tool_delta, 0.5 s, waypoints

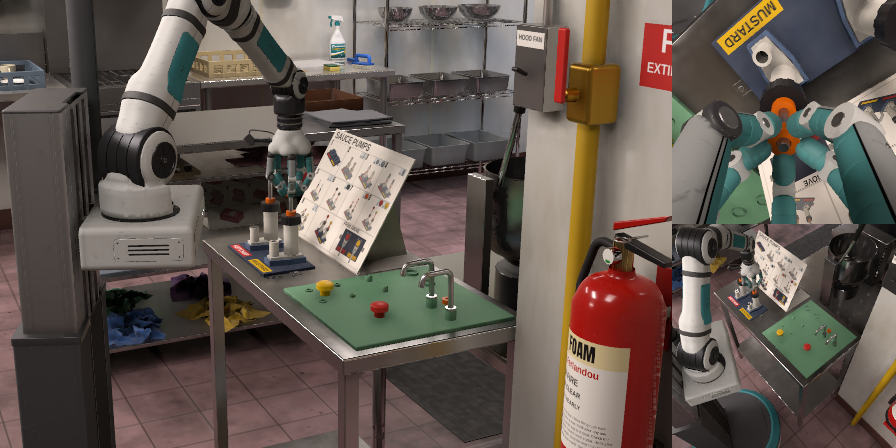R -107 571 2219, 0 100 0, 90 0 43, 18, tips 0 -17 146, 16 -5 146, 10 14 144, -11 14 145, -17 -5 145. Base. Camera 756, 0 28 96, 100 0 0

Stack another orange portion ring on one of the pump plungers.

R499500535500500500485t500505497i493502497m496495497r503494497l505502497 B500500500
